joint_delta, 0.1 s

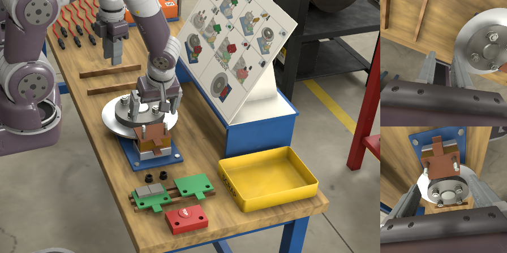R joints -4 9 47 100 43 28 -123, 382 -97 143, 2 32 -95, -100 4 0, 94. L joints -8 13 24 120 -1 23 -159, 354 147 173, 0 1 -100, 21 -98 -1, 32. Torso joints 750. Base. Camera -112 -1325 1070, 35 72 -59, 91 -40 6

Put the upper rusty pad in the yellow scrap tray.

R484495507494525504493500 L500500500500501500499500 B500500500
